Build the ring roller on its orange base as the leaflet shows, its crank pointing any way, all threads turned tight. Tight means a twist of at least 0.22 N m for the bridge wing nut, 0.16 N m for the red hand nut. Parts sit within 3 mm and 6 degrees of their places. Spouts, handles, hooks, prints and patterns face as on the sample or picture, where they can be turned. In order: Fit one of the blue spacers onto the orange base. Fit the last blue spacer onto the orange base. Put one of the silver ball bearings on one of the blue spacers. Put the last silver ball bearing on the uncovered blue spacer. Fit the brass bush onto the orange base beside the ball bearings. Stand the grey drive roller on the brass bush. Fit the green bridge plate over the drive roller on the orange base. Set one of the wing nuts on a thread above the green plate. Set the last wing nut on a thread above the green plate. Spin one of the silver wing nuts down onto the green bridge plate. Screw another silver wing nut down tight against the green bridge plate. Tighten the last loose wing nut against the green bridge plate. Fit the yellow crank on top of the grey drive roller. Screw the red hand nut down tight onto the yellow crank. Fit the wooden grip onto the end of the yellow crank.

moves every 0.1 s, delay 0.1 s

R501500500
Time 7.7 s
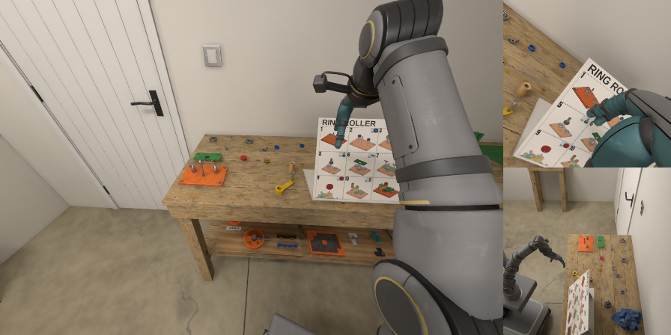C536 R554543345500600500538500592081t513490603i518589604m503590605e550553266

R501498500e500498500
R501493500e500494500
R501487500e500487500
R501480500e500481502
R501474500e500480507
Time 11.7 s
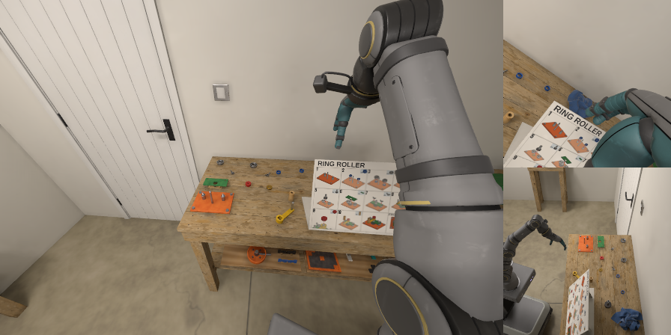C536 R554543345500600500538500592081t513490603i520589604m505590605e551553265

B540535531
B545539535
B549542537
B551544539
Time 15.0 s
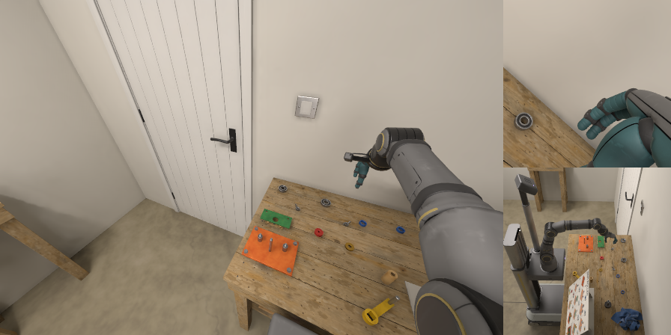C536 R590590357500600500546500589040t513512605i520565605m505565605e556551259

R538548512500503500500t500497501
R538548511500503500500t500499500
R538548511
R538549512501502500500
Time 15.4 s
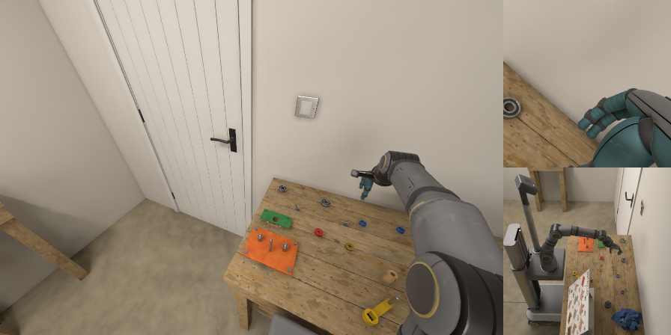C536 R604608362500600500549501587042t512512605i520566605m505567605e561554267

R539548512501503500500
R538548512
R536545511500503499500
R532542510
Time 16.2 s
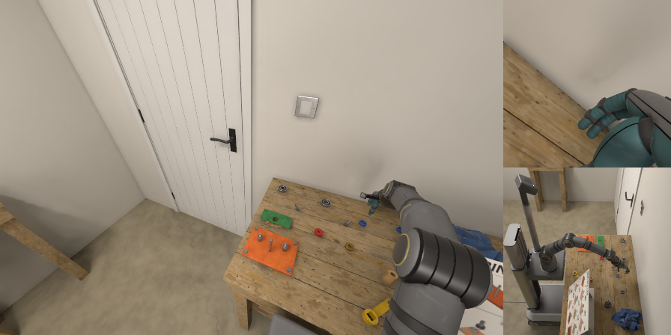C536 R627640369500600499554500584042t512512604i520567605m505567605e575569283

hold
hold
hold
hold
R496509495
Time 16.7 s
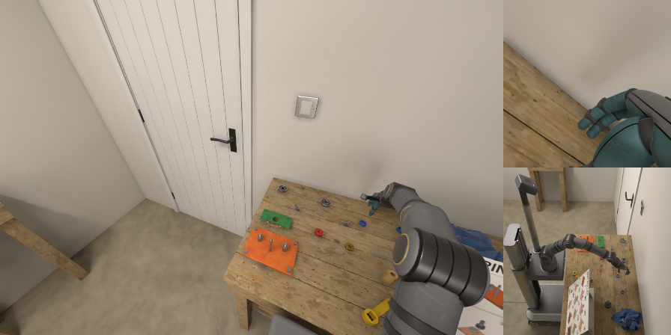C536 R628641370500600500554500584042t512512604i520567605m505567605e575570284

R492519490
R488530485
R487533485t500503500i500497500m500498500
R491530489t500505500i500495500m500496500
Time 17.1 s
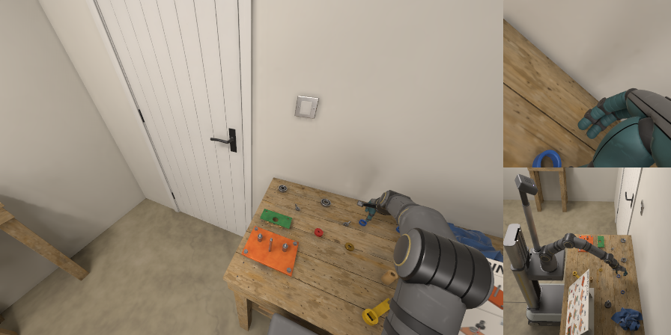C536 R625648366500600500554500584042t512512604i520566605m505567605e575569283

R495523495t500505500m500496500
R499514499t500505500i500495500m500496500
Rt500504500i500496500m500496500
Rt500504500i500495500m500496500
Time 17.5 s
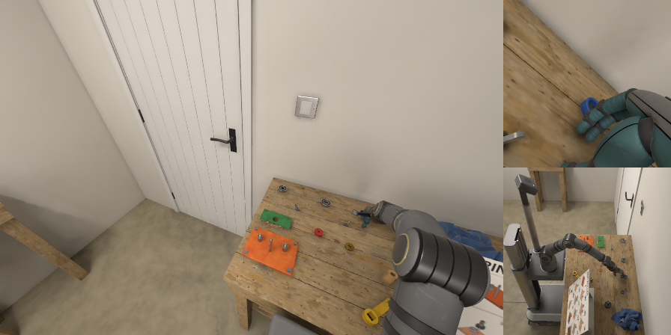C536 R624656364500600500554500584031t513518605i520560605m505562605e575569284

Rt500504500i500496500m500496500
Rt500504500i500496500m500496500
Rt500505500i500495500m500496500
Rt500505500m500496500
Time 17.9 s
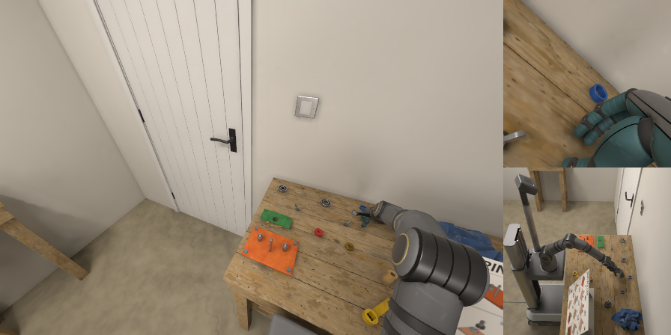C536 R624656364500600500554500584022t513522605i520555605m505557605e575569284

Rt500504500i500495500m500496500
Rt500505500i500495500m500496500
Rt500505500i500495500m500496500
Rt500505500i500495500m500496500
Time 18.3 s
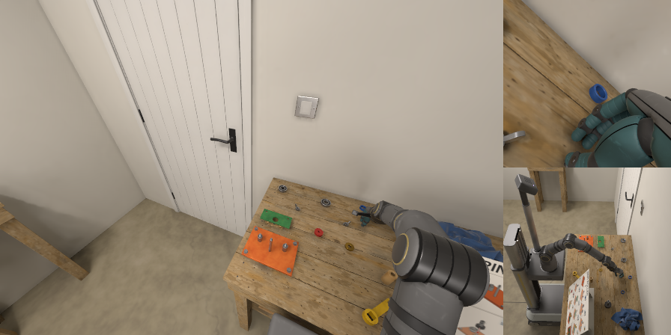C536 R624656364500600500554500584011t513528605i520549605m505552605e575569284

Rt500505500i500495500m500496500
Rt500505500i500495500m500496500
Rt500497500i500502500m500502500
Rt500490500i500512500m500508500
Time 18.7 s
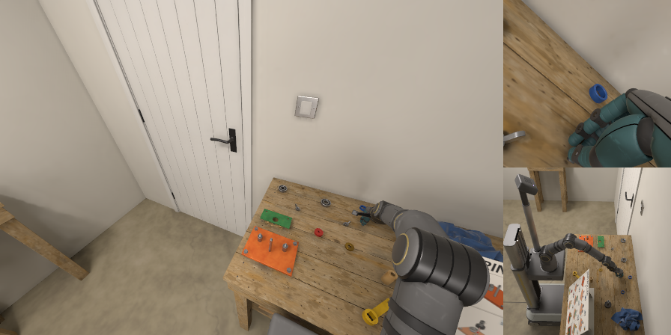C536 R624656364500600500554500584000t513533605i520544606m505547605e575569284

R501497500t500484500i500517500m500514500
R502488503500502500500t500483500i500518500m500516501
R505478508500506500500i500512499m500511500
R513476522500516500500i500507500
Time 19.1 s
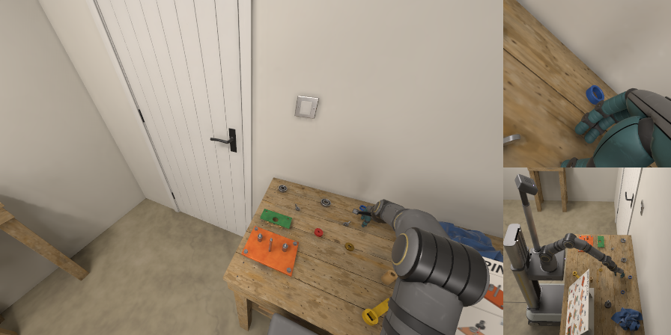C536 R624654365500600500555500583033t513517605i520562606m505563606e575569284

R520481534499525500500i500503500
R523488542500530500500
R522491542500530499500
R517494534500524499500
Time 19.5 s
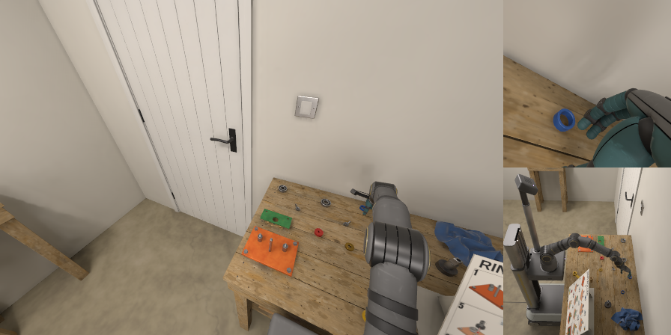C536 R631647377499600500578501563041t513513605i520567605m505566605e570578294

R512497524500517499500
R506499512501509499500
hold
hold
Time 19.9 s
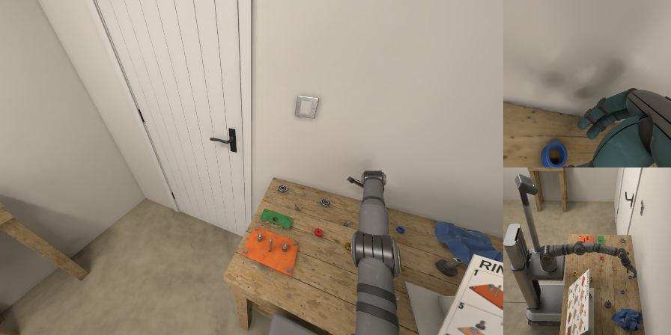C536 R635647385500600499589500546041t513513605i520567605m505566605e574598302

hold
R501499500500500500500
hold
R501504500
R501513500
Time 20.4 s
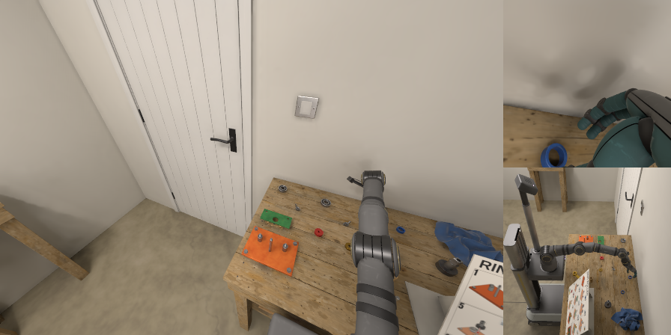C536 R635646385500600500589500546041t513513605i520567605m505566605e574598302

R502520501
R501523501
R501519500t500506500i500495500m500495500
R500513500
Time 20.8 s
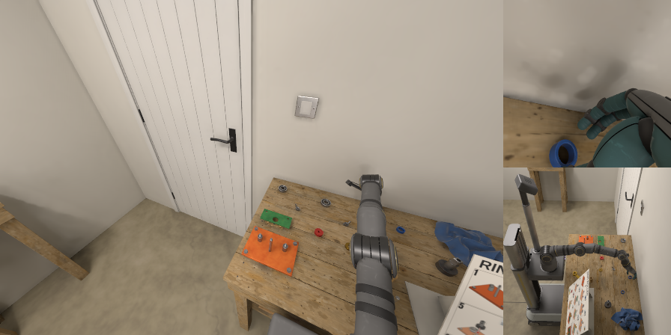C536 R635652385500600500589500546041t513513605i520567605m505566605e575601302

R501507499t500506500i500495500m500495500
Rt500505500i500494500m500495500
Rt500505500i500494500m500495500
Rt500505500i500494500m500495500
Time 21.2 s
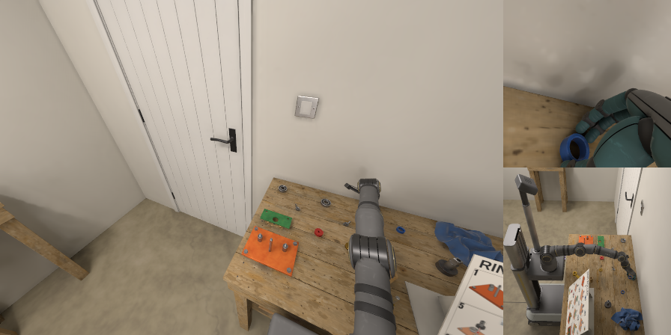C536 R635656385500600500589500546029t513519605i520560606m505560605e574602303

Rt500503500m500495500
Rt500500499i500499499m500495500
Rt500506498i499496499m500499499
Rt501513496i499494498m500498498
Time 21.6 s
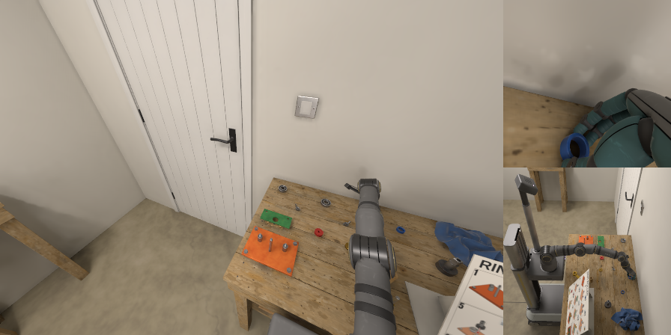C536 R635656385500600500589500546023t513520605i520557606m505555606e574602303

Rt501519495i499491498m500495498
Rt502518495m500494498
Rm500493498
Ri498490497
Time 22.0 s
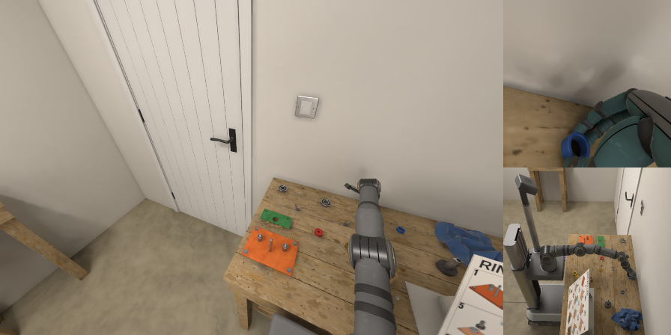C536 R635656385500600500589500546021t512523604i521557606m505556605e574602303

hold
hold
hold
hold
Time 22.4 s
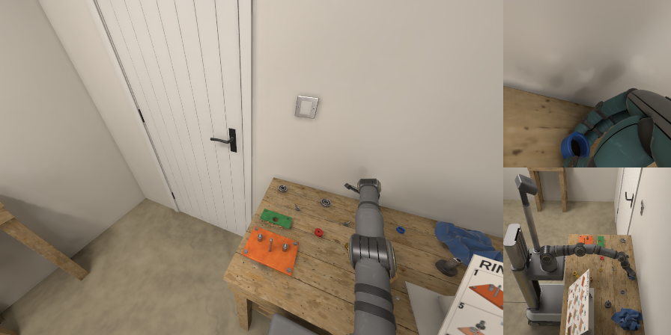C536 R635656385500600500589500546021t512523604i520556605m505556605e574602303

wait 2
R496488498500497500500
R489479496500494500500
R474477491500486500500
R459485486500480500500
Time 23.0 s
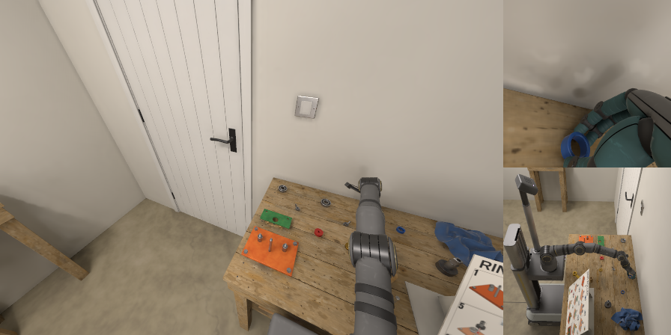C536 R634653385500600500587500549021t512523604i520556605m505556605e572597302

R448491482500474501500
R444494480500472501500
R444495480499472501500
R444496480499472500500
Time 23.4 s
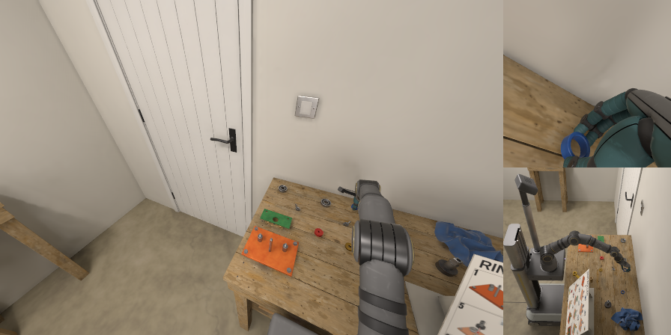C536 R617648379500600501569500572021t512523604i520556605m505556605e564575294

R445496481499472500500
R445496481499471501500
R446495481499471501500
R445495481499471501500
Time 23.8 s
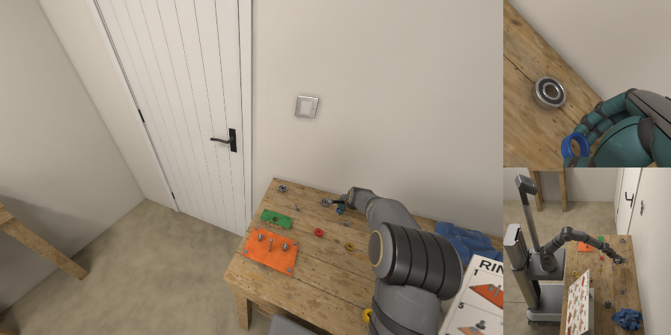C536 R596647372501600500539499592021t512523604i520556605m505556605e563563282

R445496481499472501500
R445496481499472501500
R446496481500472501500
R446495481500471501500
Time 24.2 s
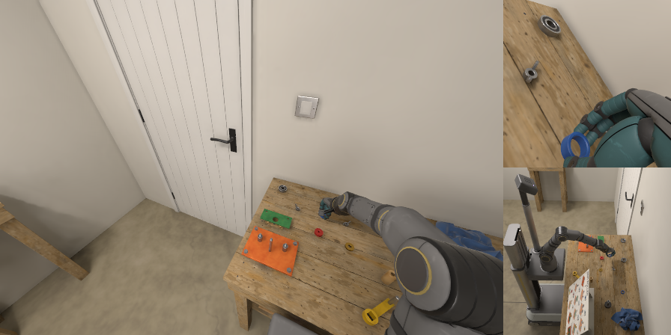C536 R576645365501600500504500600021t512523604i520556605m505556605e565558272

R446495482499471501500
R445495482499471501500t503516496m499493497
R445495482499472502500
R445495481499472502500
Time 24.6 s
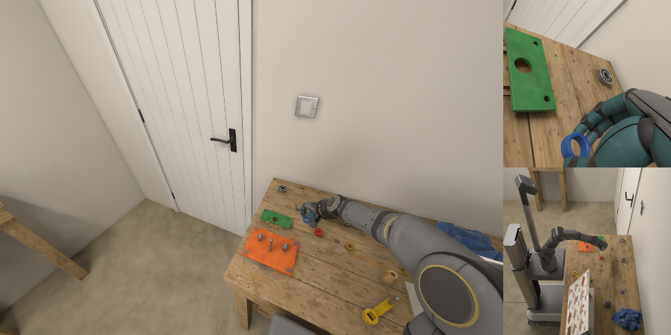C536 R556643358502600500468500595021t513523604i520556605m505555605e566555267

R445495481499472501500
R445495482499471501500
R445495482500471501500
R446495482500472501500
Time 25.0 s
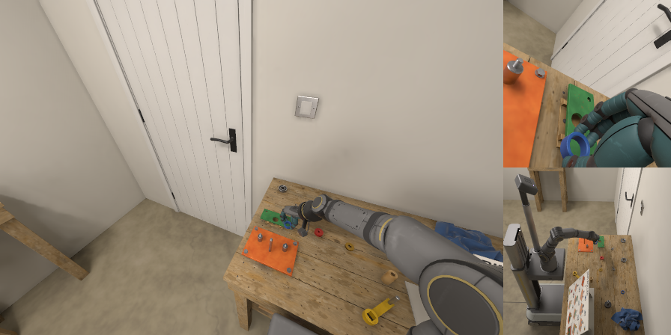C536 R535641351501600500436501577021t514522605i520556605m505555604e566555266

R448497483500473501500
R452499484499475501500
R462502487499480501500
R473503491500486501500
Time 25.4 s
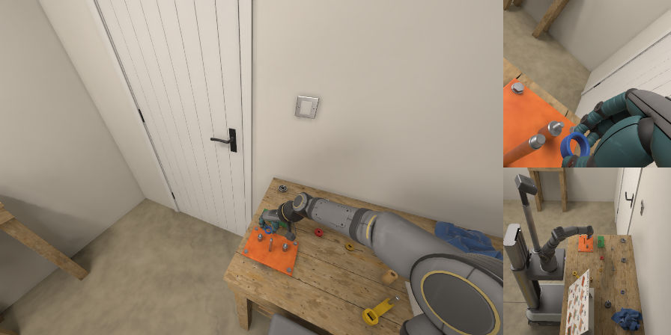C536 R515640344500600500414500550021t514522605i520556605m505555604e566556269

R486502495500492500500
hold
Rt501517495
hold
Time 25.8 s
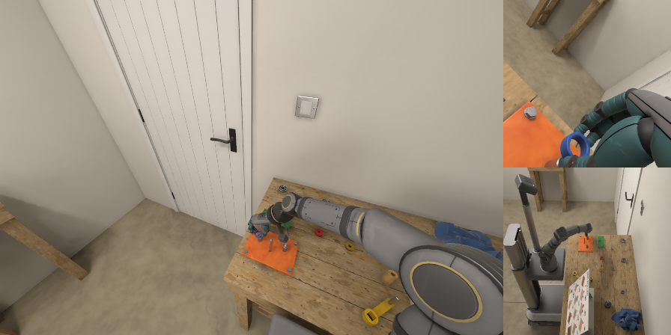C536 R508641341501600500408501538021t514522605i520556605m505555604e565558272

hold
hold
hold
R502500502
R504500503
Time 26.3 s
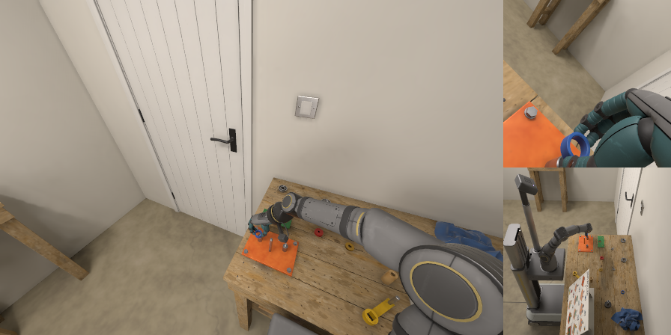C536 R508641341501600500408501538021t513523605i520556605m505555604e565558273

R505500504
R506499505
R505500504
R503502502499500501500
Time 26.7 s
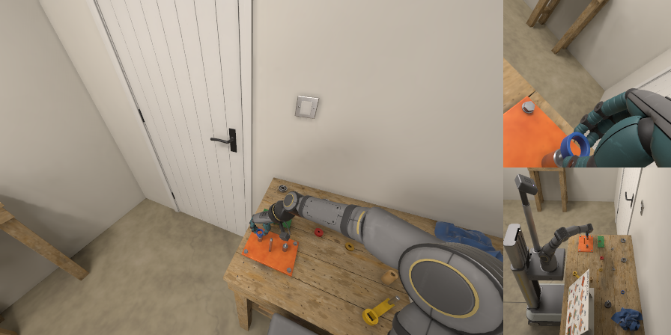C536 R510641343500600500408500539021t513523605i520556605m505555604e566558273

R501505501
R501506500t500516495
R501506500
R501506500
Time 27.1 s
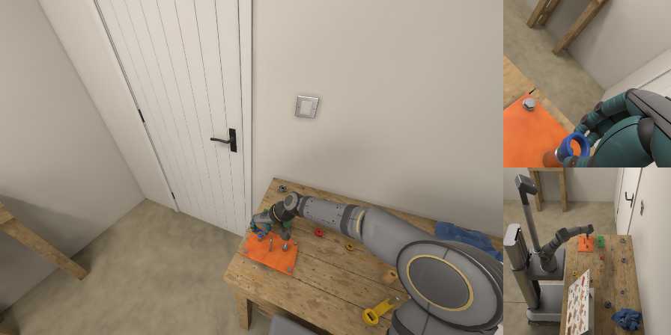C536 R510643343500600499408500538021t512523605i520556605m505555604e567560275

R501506500
R501506500
R501506500
R500506500
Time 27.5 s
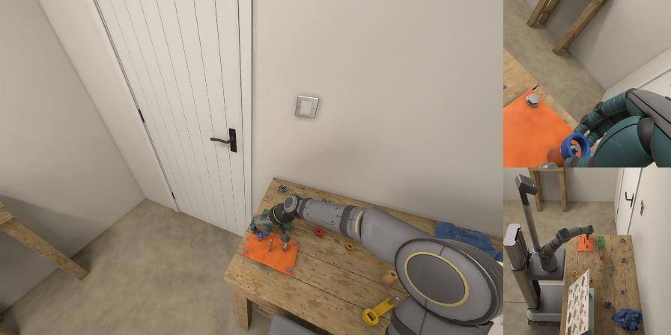C536 R510646343500600499408500538021t512522605i520556605m505555604e567560276

R500506500
R500506500
R501506500
R501506500
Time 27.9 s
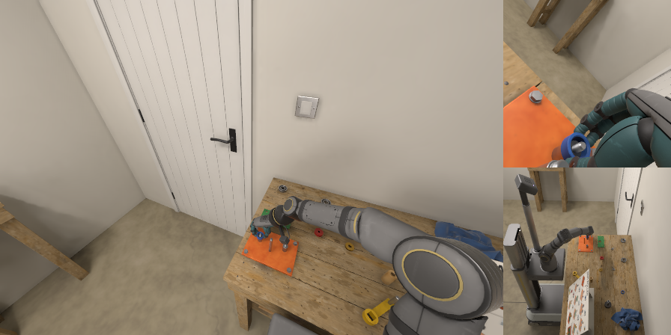C536 R510648343500600499408500539021t512522605i520556605m505555604e568561277

R501506500
R501506500
R501506500
R501506500t503517495
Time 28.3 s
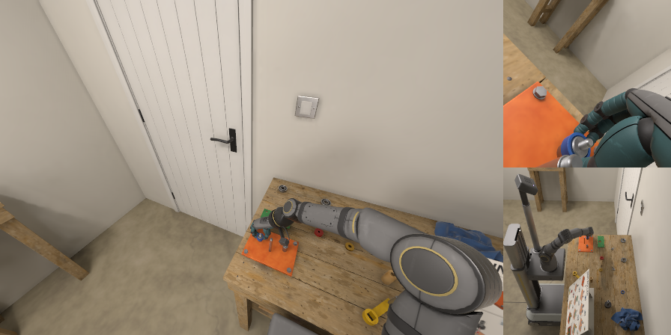C536 R510651343500600499408500538021t512522604i520556605m505555604e568562278

R501506500
R501506500t502515496i499492498m500495498
R500505500t500507498i500496499m500498499
Rt499500500i500501500m500501500
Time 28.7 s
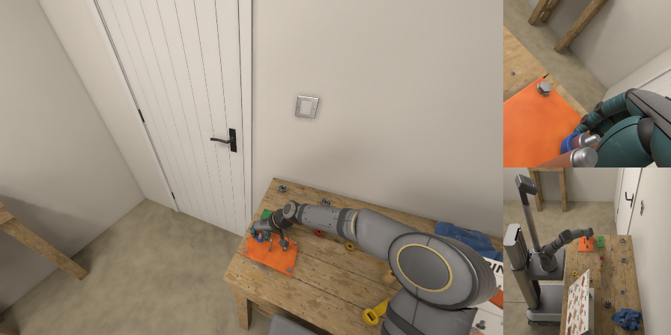C536 R510653343500600499408500538021t512522605i520556605m505555605e569563280

Rt500499500
Rt500499500i500502500m500501500
Rt500498500i500502500m500502500
Rt500496500i500504500m500504500
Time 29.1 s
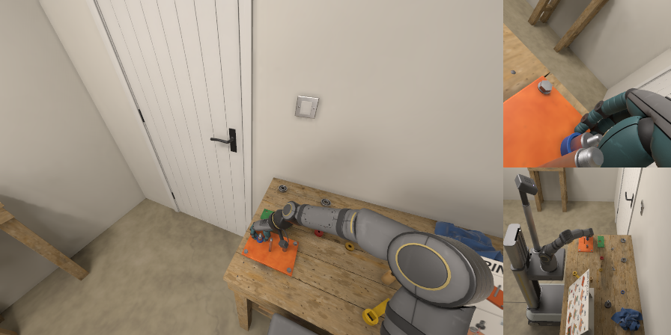C536 R510654343500600499408500538025t512520605i520558605m505557605e569564280

Rt500493500i500506500m500507500
Rt501495500
hold
hold
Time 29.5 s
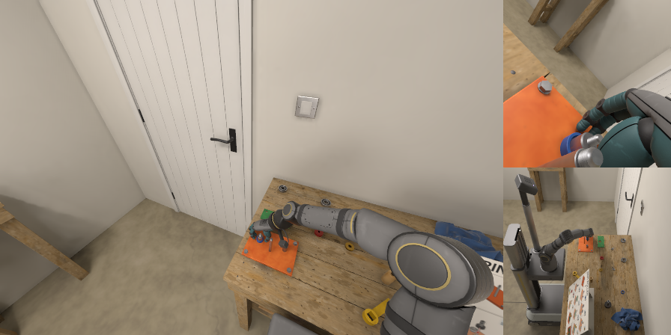C536 R510654343500600499408500538037t512514605i520564605m505563605e569564280

Rm501501501
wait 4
R502499500
hold
hold
hold
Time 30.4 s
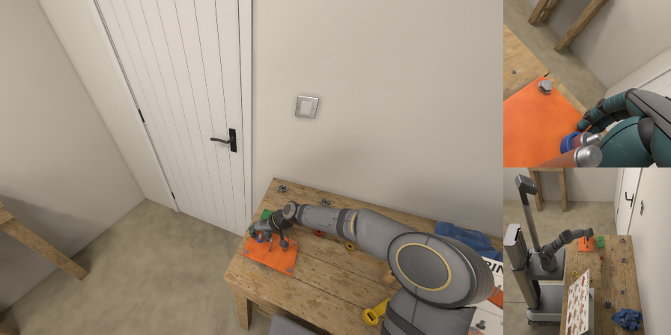C536 R510653343500600499408500538038t513514605i520564605m506565606e569564280

R502486501500501500500
R506473501500503500500t500498500i500502500m500502500
R518463502501509500500
R532465502500515500500
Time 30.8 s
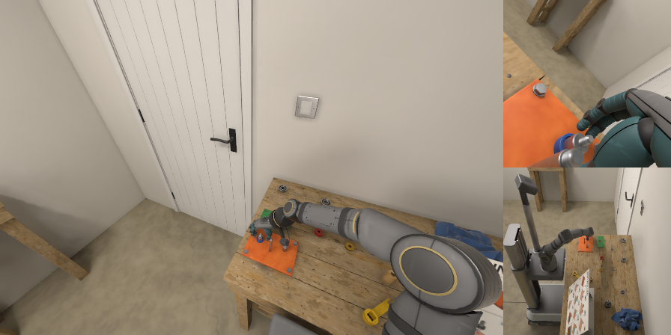C536 R511649344500600499408500540039t513514605i520565605m506565606e568562277

R546477503500522500500
R554491504500526500500
R558500504500529500500
R559502504500529500500
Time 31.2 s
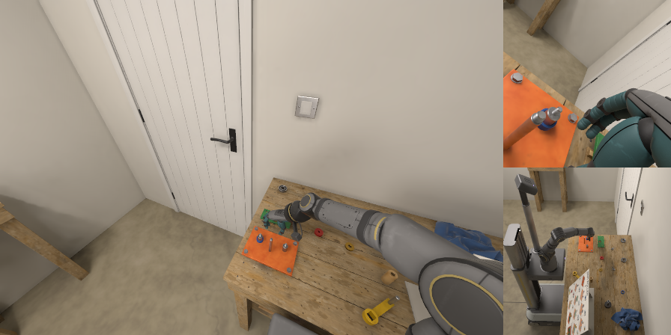C536 R525640345500600500421500561042t513512605i520566605m506567606e567555266

R559502504500529500500
R559502505500529500500
R558503505500529500500
R558503504499529499500
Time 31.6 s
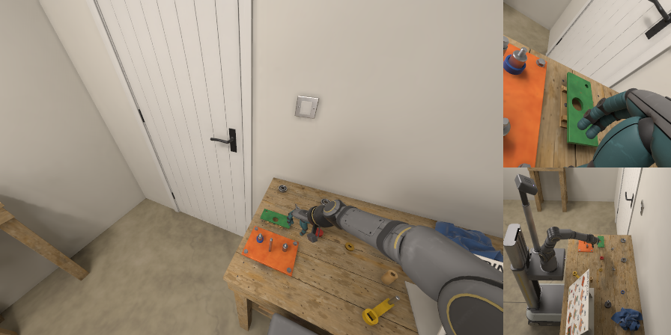C536 R547641347499600500449500586042t513512605i520566605m506567606e566553260

R559503504499529499500
R559502504500529499500
R559502505500529499500
R558502505500529500500
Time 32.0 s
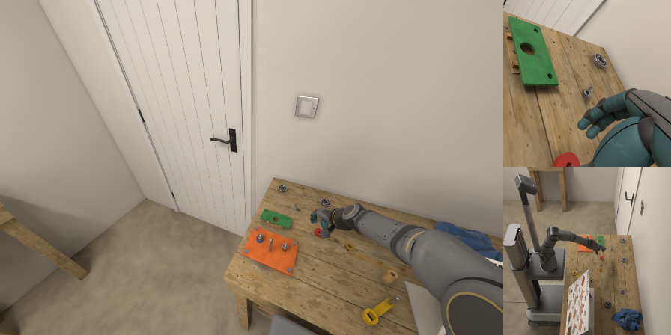C536 R568642349499600499483500599042t513512605i520566605m506567606e565553259

R558503505500529500500
R558503504500529499500
R558503504500529499500
R558502504500530499500
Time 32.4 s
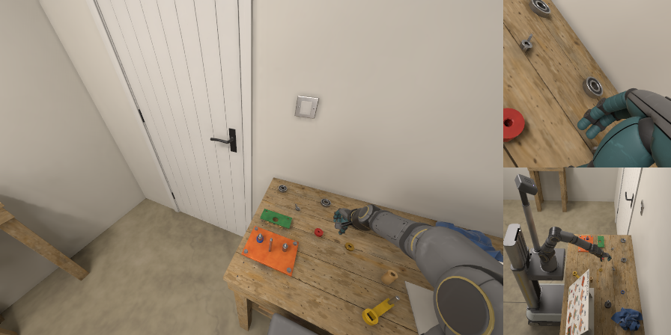C536 R590643351499600500521501598042t513512605i520566605m506567606e566554262

R559502505500530499500
R558502505500529499500
R558503505500529499500
R559503504500529499500
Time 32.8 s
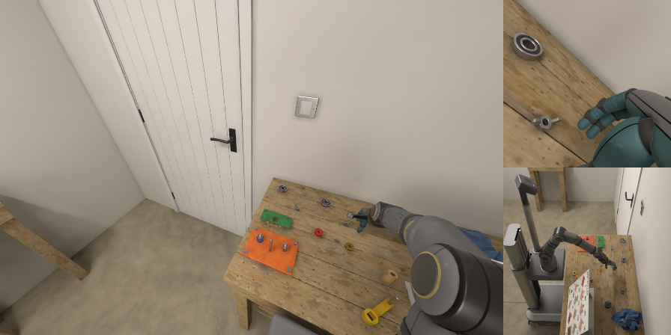C536 R611644353499600500555501583042t513512605i520566605m506567606e566557271

R559503504500529499500
R558503505500529499500
R558503505500529499500
R558503505500529499500
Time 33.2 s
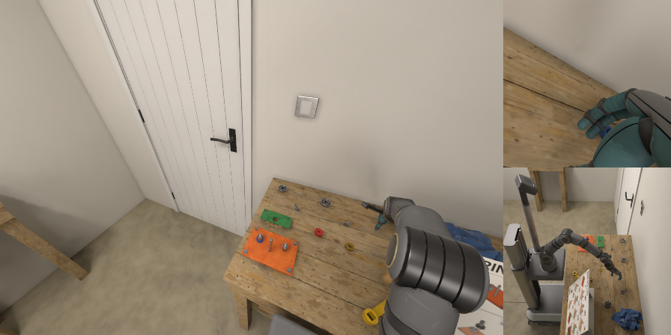C536 R633645354499600500582500558042t513512605i520566605m506567606e568565282

R555503505500528500500
R550504504500526500500
R539503503500520500500
R528502502500514499500
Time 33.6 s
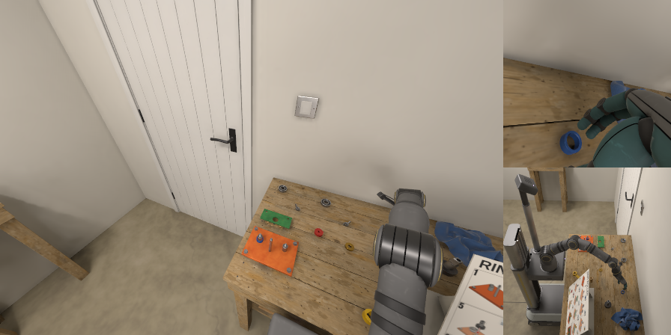C536 R653646356499600500597501525042t513512605i520566605m506567606e575580293

R515501501
R506501501500503500500
hold
hold
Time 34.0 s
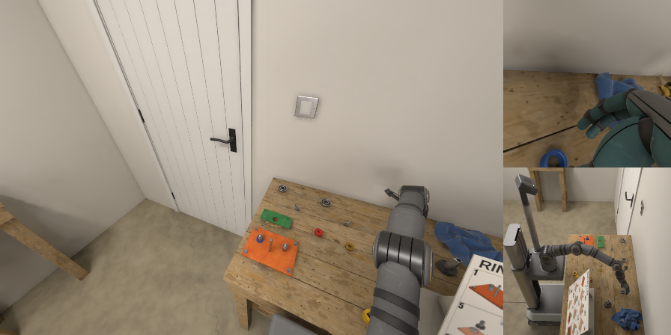C536 R660646357500600500599500513042t513512605i520566605m506567606e580588295

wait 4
R500500499
hold
hold
hold
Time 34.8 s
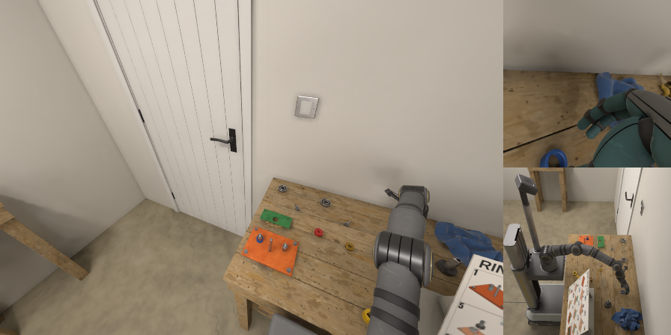C536 R660647357500600500599500512042t513512605i520566605m506567606e580589295

R498508498
R497517497
R497522497
R498520498t500503500i500497500m500496500
R499515499t500506500i500495500m500494500
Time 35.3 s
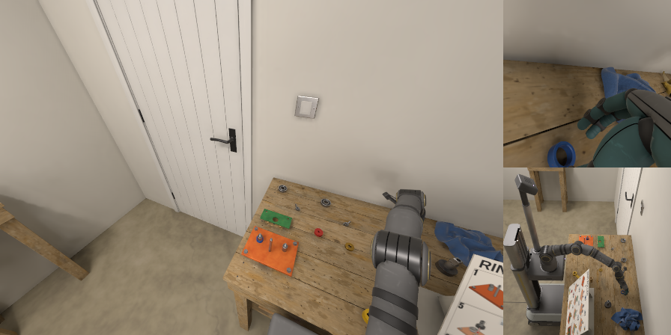C536 R660651356500600500599500512042t513512605i520566605m506567606e579589296

R499510500i500495500m500494500
R500505500t500505500i500494500m500494500
Rt500505500i500494500m500494500
Rt500505500i500494500m500494500
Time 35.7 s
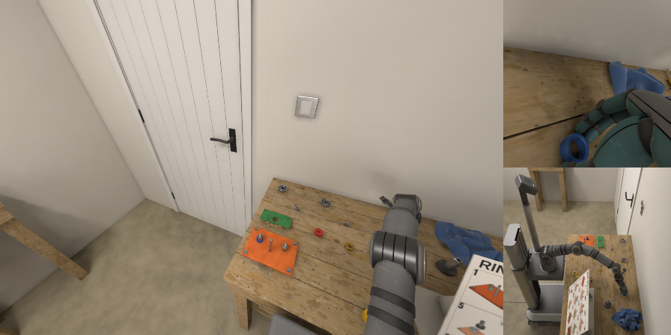C536 R659656356500600500599500512030t513518605i520560605m506560606e579590297

Rt500505500i500494500m500494500
Rt500501500i500499500m500498500
Rt501508498i499497499m500497498
Rt501514496i499495498m499494497
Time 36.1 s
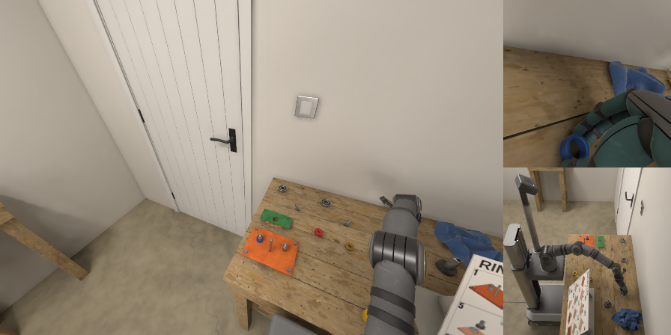C536 R659656356500600500599500512023t513520605i521556606m506555606e579590297

Rt501518494i499492497m499492496
Rt501516495
Rt501516496i498491498m500491497
hold
